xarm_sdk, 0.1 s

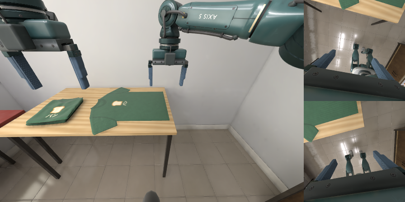R 502 -60 402, 0 0 -100, 0 -100 0, 110. L 351 224 461, 0 0 -100, 0 -100 0, 110. Base. Head 0 32. Camera 119 0 558, 84 0 -54, 0 -100 0
right.set_servo_cartesian([502.3, -59.8, 402.0, -180.0, 0.0, -0.1])
right.set_gripper_position(850)
left.set_servo_cartesian([351.3, 224.0, 461.1, 180.0, 0.0, 0.1])
left.set_gripper_position(850)
base.move(0.0, 0.0, 0.0)
head.move(-0.3, 32.4)

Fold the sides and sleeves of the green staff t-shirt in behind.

right.set_servo_cartesian([502.4, -59.6, 402.5, -180.0, 0.0, 0.0])
left.set_servo_cartesian([351.4, 223.9, 461.5, 180.0, 0.0, 0.1])
base.move(1.7, 1.1, 0.0)
